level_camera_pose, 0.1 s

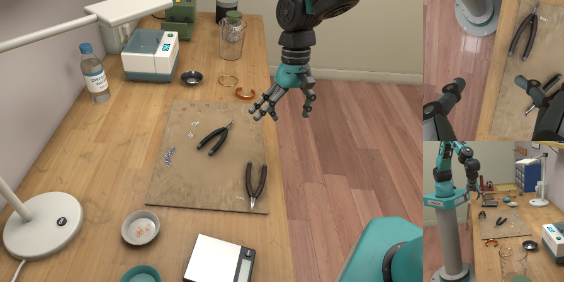R 195 439 527, 5 96 -27, -98 0 -18, 61, tips 0 -43 122, 19 86 108, 0 33 123, -19 86 108. Camera 612, 2 71 70, 100 -2 0
R549610382505596473402500482061t500500500i500500500m500500500r500500500

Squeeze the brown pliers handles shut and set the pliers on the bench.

R543615374501594467400500496060t500503500i500499499m500503500r500499499
